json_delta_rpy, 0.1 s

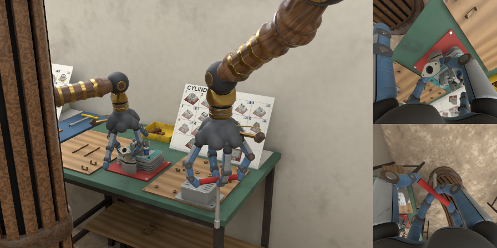R 314 -353 238, 0 0 -100, -91 42 0, 103, tips 0 -61 178, 14 0 178, 0 61 178, -13 0 178. L 399 229 92, 10 3 -99, -35 94 -1, 43, tips 0 31 178, 132 0 169, 0 -31 178, -135 0 167. Base. Camera -441 -1088 807, 61 70 -36, 75 -66 0

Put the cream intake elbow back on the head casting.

{"right": {"grip": 0.45}, "left": {"position": {"x": 0.0, "y": -0.1, "z": 0.8}, "grip": 0.26, "index": {"index_x": 2.3, "index_y": 0.0, "index_z": -1.9}, "middle": {"middle_x": 0.0, "middle_y": 1.3, "middle_z": 0.4}, "ring": {"ring_x": -1.4, "ring_y": 0.0, "ring_z": -1.6}}}
